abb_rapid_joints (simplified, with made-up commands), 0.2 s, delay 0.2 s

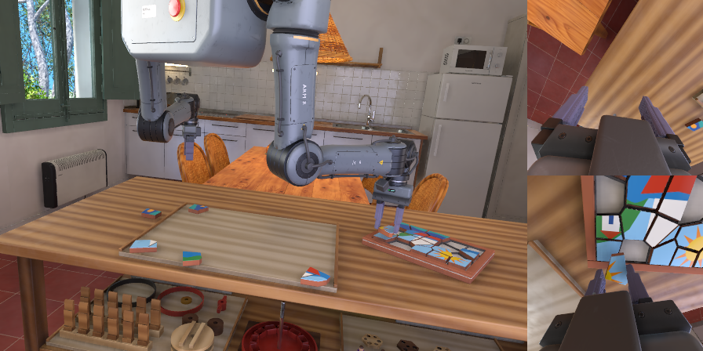R joints 1 -3 21 95 -25 -96 -7, 420 -335 73, -1 1 -100, 20 -98 -1, 40. L joints 5 4 35 97 3 -104 -72, 389 495 133, 0 0 -100, -57 -82 0, 94. Torso joints 595. Base. Camera -558 -682 423, 75 62 -23, 65 -76 7
T_ROB_R: MoveAbsJ [1.3,-2.6,20.7,94.8,-25.1,-96.1,-7.2], v10, fine, tool0;
T_ROB_R: g_MoveTo 39.9;
T_ROB_L: MoveAbsJ [5.3,4.2,34.6,97.2,2.5,-104.1,-71.7], v10, fine, tool0;
T_ROB_L: g_MoveTo 94.0;
Set_torso [594.9];
Set_base [0.0,0.0,0.0];

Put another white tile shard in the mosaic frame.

T_ROB_R: MoveAbsJ [11.0,4.1,30.6,81.4,-34.0,-93.9,-26.0], v300, fine, tool0;
T_ROB_R: g_MoveTo 36.6;
